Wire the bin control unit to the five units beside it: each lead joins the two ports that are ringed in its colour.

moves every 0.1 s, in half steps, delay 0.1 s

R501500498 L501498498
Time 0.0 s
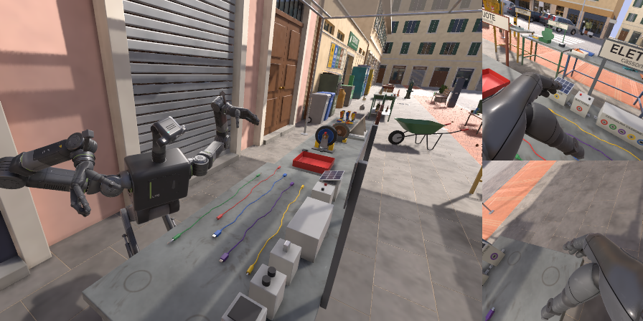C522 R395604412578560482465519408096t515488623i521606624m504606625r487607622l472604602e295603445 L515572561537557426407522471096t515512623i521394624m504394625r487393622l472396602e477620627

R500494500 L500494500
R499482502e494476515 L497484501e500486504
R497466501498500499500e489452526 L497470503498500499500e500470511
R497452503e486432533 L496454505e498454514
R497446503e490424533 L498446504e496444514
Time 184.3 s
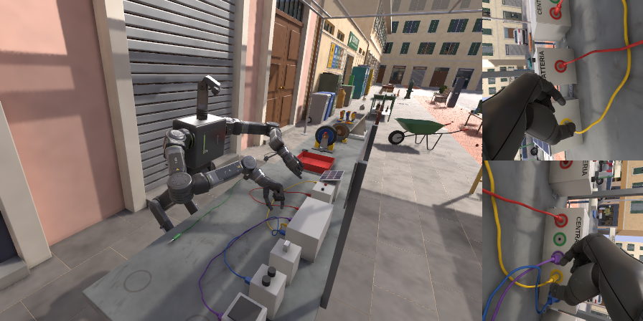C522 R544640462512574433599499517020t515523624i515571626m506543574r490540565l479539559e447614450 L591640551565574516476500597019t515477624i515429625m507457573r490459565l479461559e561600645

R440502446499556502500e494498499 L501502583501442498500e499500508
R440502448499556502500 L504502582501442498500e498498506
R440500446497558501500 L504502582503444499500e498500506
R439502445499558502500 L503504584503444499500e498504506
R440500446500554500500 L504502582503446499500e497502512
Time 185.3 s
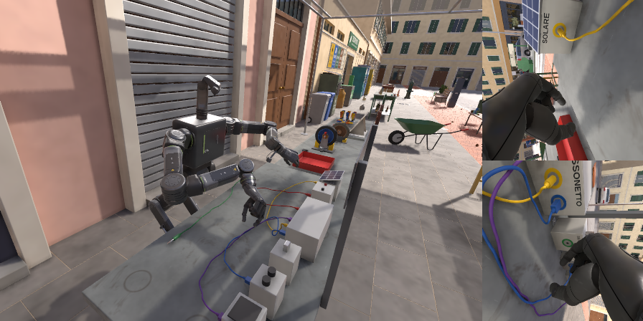C522 R517641439464573442585500447020t515523624i515571626m507543574r490540566l479539559e442614449 L592641587539573556418500557020t515477624i515429625m507456574r490460566l479461559e558601653

hold
L498498499
B498498500
B491494500
B480488500
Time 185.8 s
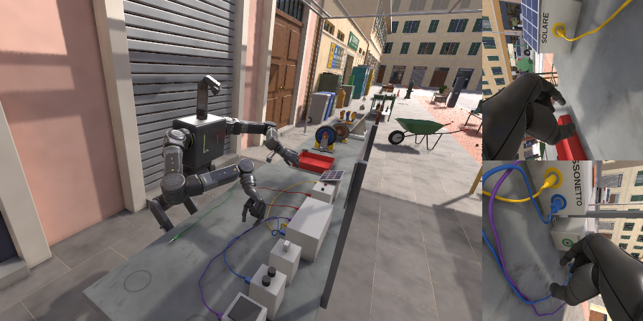C522 R516642439464573442585500447020t515523624i515571626m507543574r490540566l479539559e440614449 L591642587539573556418500558020t515477624i515429625m507456574r490460566l479461559e556601653

B469481501
B460475501
B452470501
B448467500
R500500500 B445465501
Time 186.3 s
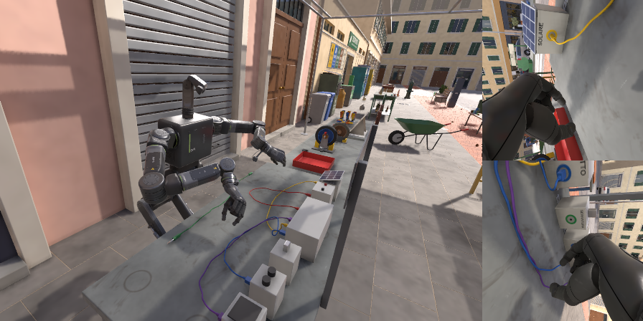C522 R490641440464573442585500447020t515523624i515571626m507543574r490540566l479539559e415614449 L565641588539573556418500558020t515477624i515429625m507456574r490460566l479461559e530600653

B445465501
B446466501
B449468500
B455472500
B462476501
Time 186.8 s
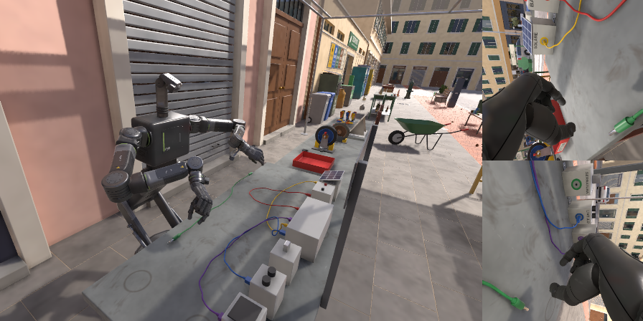C522 R457641440465573442585500448020t515523624i515571626m507543574r490540566l479539559e383614449 L532641588539573556418500557020t515477624i515429625m507456574r490460566l479461559e498601654

B472482501
B482488500
hold
hold
hold
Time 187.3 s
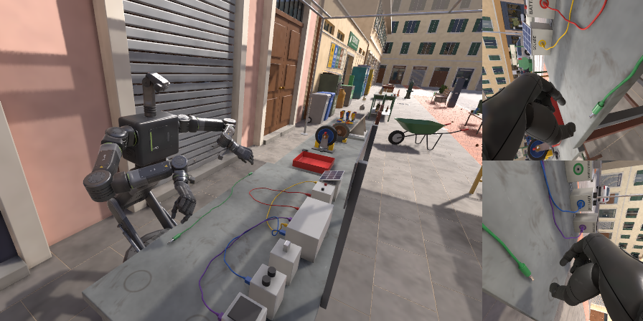C522 R448642440465573442585500448020t515523624i515571626m507543574r490540566l479539559e373614449 L522641588539573556418500557020t515477624i515429625m507456574r490460566l479461559e488601654

hold
hold
hold
hold
hold
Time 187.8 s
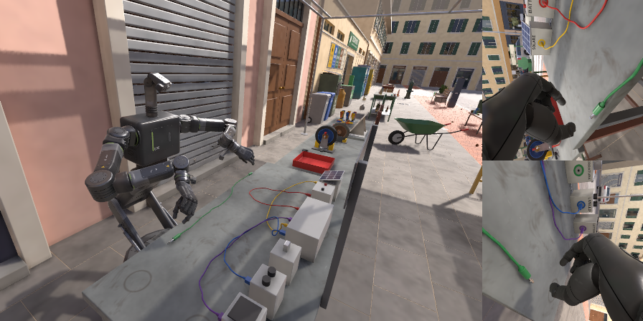C522 R448641440464573442585500448020t515523624i515571626m507543574r490540566l479539559e373614449 L523641588539573556418500557020t515477624i515429625m507456574r490460566l479461559e488601654

hold
hold
hold
R492536499t500505500i500495500 L502534505t500495500i500504500
R486572496t500505499i501493499 L508572508500502500500
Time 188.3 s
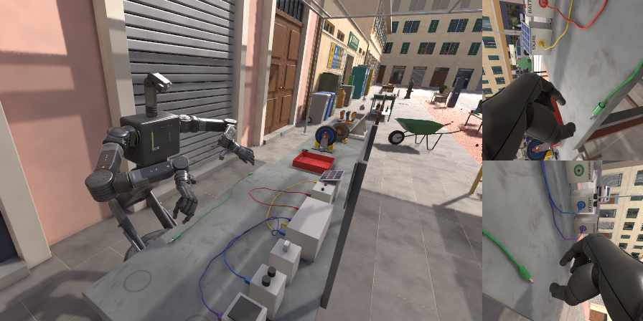C522 R448644440465573442585500448018t515524624i515570626m507543574r490540566l479539559e373615449 L523644588539573556418500557018t515476625i515430625m507456574r490460566l479461559e488601654

R483584493500502500500t500501500i500497500 L510584511
R487568494t500502500i500496499 L509568508t500497499
R491548496t500508498i501490497m500500498r500500498l500500498 L504548506t500492498i500507499m500500498r500500498l500500499
R493534497t499500500i500499500m500501500r500500501l501500500 L500532504t500499500i500501500m500500501r499500500l501500500
Rt499499501i499504501m500500501l500500501 L498514504t500494499i500506499m500500499r500500499l500500499
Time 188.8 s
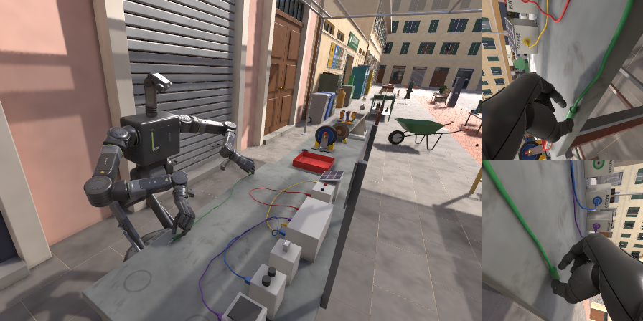C522 R446660438464573442585500447007t515531623i516561624m507543573r490540565l479539558e369622451 L525660590539573556419500558007t515468623i516436625m507456573r490460565l479461559e486608655

R498504499 L499504502t499504501i499497501m500500501r500500501l500500501
Lt500504501
Rt501503500i500498500 Lt500501501i500500501
Rt501506500i501495500 Lt500496500i500505500
Rt501507500 Lt500495500i501506500
